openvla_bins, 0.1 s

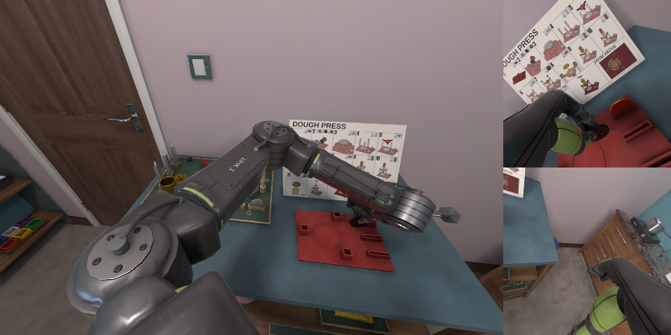R 497 292 151, 0 79 62, 78 -39 50, 96, tips 15 -12 123, 21 106 124, 4 106 125, -13 107 122, -28 104 102. L 325 149 571, 1 71 70, -12 70 -71, 0, tips 15 -40 124, 24 -53 125, 7 -53 125, -10 -43 56, -22 -42 51. Base. Head 51 38. Camera 574, 0 -79 -62

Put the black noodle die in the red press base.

128 128 128 128 128 128 255 128 128 128 128 128 128 128 128 128 128 128 128 128 128 128 141 134 128 128 128 128 0 128 128 128 128 128 128 128 128 128 128 128 128 128 128 128 128 128 128 128 128
